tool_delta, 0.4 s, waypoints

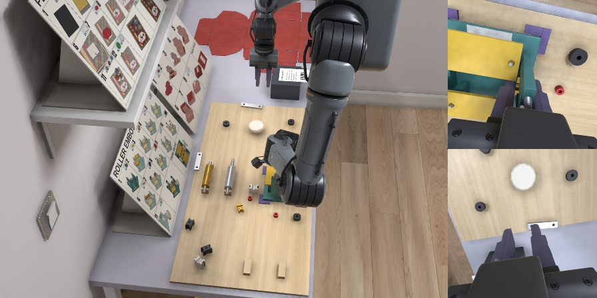R 95 1331 1660, -2 99 -14, -99 0 14, 26. L 141 1441 1252, -1 100 0, -14 0 -99, 24. Base. Camera 1498, -2 71 71, 100 3 0

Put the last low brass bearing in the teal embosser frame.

R500500500500500500500 L494501409500501512508 B500500500
